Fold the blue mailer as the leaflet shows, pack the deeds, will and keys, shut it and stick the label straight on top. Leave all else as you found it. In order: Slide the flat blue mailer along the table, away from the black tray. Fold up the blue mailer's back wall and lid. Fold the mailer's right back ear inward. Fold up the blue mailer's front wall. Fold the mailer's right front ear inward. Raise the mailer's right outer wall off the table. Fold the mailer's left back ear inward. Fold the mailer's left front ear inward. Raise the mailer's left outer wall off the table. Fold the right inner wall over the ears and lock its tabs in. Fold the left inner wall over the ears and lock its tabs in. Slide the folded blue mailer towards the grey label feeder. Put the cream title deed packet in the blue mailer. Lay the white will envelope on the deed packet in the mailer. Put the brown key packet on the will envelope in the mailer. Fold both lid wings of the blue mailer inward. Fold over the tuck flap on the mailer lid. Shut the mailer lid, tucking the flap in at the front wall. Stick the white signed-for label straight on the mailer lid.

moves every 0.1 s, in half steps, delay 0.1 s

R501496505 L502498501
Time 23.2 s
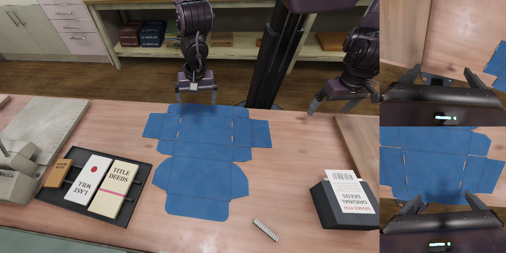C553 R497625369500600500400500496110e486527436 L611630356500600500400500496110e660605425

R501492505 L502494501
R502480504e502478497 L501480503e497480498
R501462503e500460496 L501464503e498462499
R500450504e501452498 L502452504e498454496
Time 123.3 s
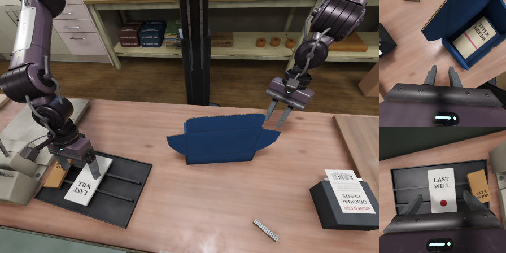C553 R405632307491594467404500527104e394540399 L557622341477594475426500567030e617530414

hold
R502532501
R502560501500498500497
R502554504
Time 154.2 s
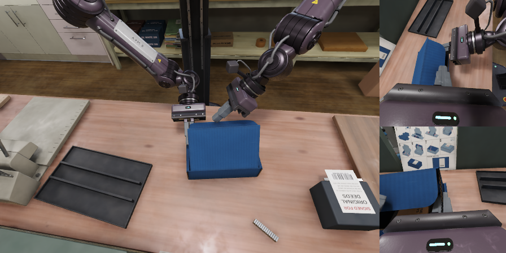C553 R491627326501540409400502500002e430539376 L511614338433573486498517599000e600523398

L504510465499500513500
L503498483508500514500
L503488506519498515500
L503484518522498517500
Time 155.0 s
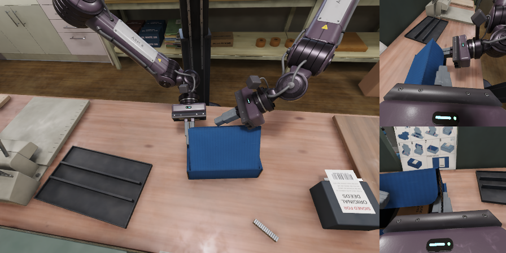C553 R491627326501541409400502501014e430539376 L512612338417555502498493600000e600532399

L501498505
hold
L501500503500500500500
hold
hold
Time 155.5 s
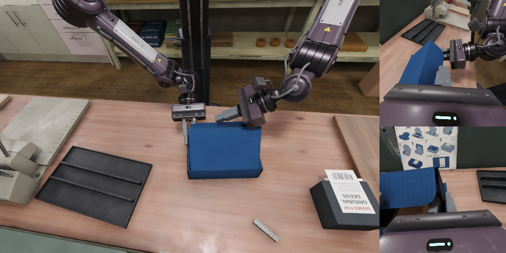C553 R491627326501541409400503500014e430539376 L512612339415553504497488599000e600532399

hold
hold
R499498502
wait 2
R494500522501492505500
R490502542503484511500
R488502546504478514500e482498503
R485500526506474513500e447508516
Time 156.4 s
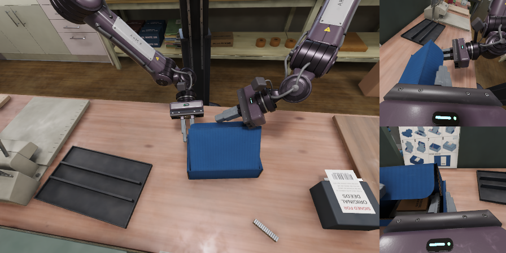C553 R489627332507542410400498492014e430536376 L512612339415553504497488599000e600532399

R481498510511470513500e422496524 Le494498494
R481494501512466511500e413486531
R481496501512466511500e414488538 L499498502
R483498502511466513500e422486540
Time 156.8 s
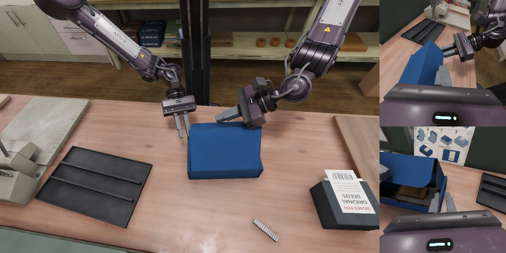C553 R486627334523551417406490468014e412534382 L512612339415553504497488599000e600531399

R485498503513466514500e430484541
R485496498514466512500e441482538
R489498496514468512500e456488532
R492498491514468512500e469494526
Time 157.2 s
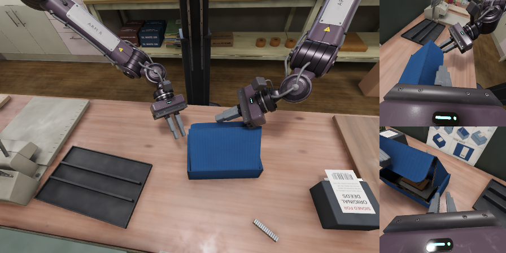C553 R482627333537561430419485444014e399531390 L512612339415553504497488599000e600532399

R493498489514466512500e476494521
R496498486512466511500e490498510
R499500486512466511500e503490495
R502502488513466514500e519484479
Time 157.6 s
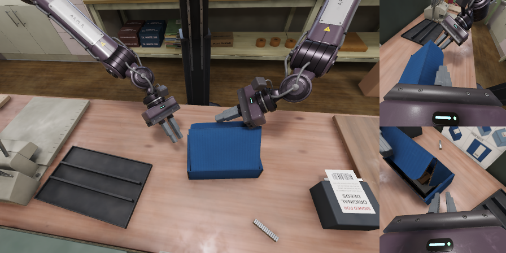C553 R481627330547571447437485424014e395529393 L512612339415553504497488599000e600531399

R505500487513468514500
R509502489514468512500
R510504490514466512536
R513504489513466514500
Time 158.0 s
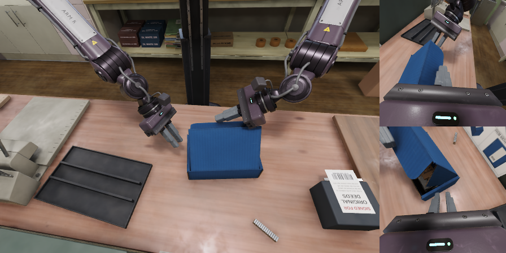C553 R482627327550579464457487411014e399526389 L512612339415553504497488599000e600531399

R513504489511468513500
R512504491511468513500
R510504490513466514500
R510504490513466514500
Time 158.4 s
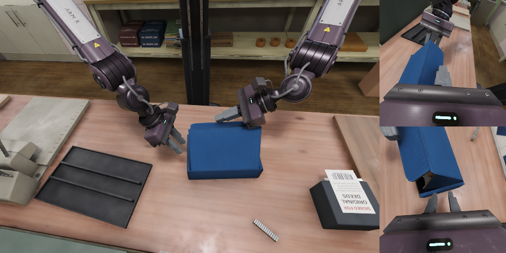C553 R485629324548587487486494401042e413523379 L512612339415553504497488599000e600531399

R509502492511470513500e569504473
R506500497
R502500501502496501500
hold
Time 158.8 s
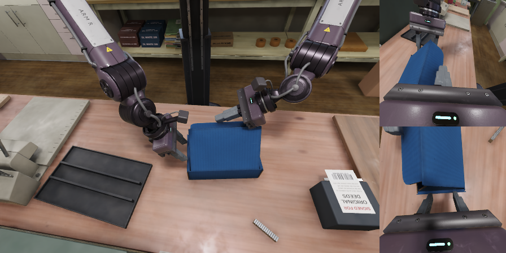C553 R486630322542591501503500400050e421523376 L512612339415553504497488599000e600531399

hold
R509506501500498500500
R518516497
R515528497
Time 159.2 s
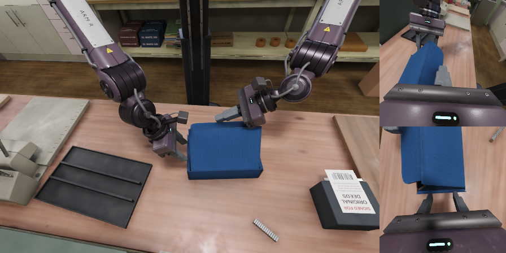C553 R487631322543590502504500400050e424525375 L512612339415553504497488599000e600531399

R506534501 L501502503
R502520504 L503512506492498498500
L508526509484498496500
R499520506 L509538505478500494500
